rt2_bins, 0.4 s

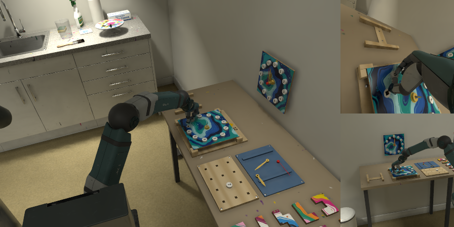R 483 -516 31, 0 0 -100, 64 -76 0, 7, tips 17 26 106, 19 53 108, 6 44 74. Base. Camera -491 -188 872, 77 -17 -61, -28 -96 -9

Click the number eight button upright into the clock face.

0 128 128 120 128 128 128 253 128 132 129 128 128 129 128 128 128 128 128 128
